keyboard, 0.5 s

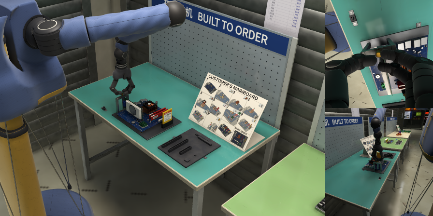R -230 1180 1983, -1 100 1, 91 1 42, 3, tips 0 -16 159, 15 12 160, -15 8 160. Base. Camera 1309, 0 54 84, 100 -1 0

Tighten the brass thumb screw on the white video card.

> a4 s1 e30 x3 thumb 0 7 -3 index 0 -5 -2 middle 0 -2 -2
